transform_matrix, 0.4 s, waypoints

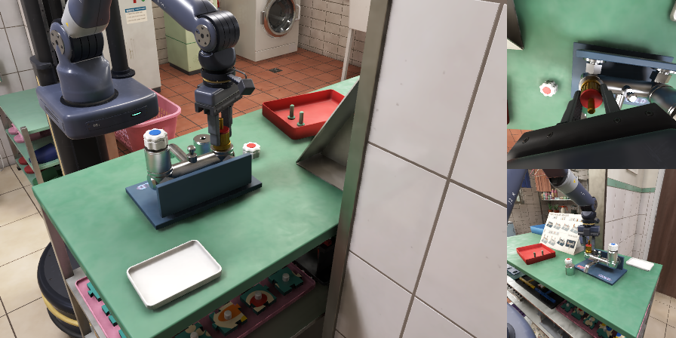R 595 103 117, 0 0 -100, 37 -93 0, 35. Base. Camera 1280 -358 552, -66 53 -54, 63 78 1
matrix: 0.929 0.370 0.002 0.595 0.370 -0.929 0.001 0.103 0.002 0.000 -1.000 0.117; gripper: 0.035
base: 0.000 0.000 0.000

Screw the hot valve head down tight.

matrix: 0.935 0.354 -0.004 0.595 0.354 -0.935 0.007 0.102 -0.002 -0.008 -1.000 0.117; gripper: 0.046
